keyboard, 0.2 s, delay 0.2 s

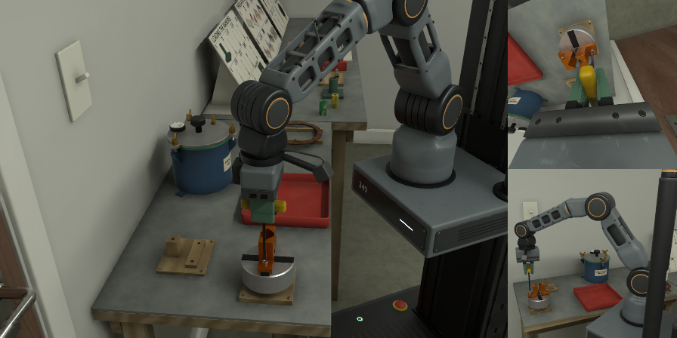R 0 479 717, 0 100 0, -20 0 -98, 15. Base. Camera 679, -2 48 87, 100 4 0

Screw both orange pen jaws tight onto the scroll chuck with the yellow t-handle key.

> q26 x15
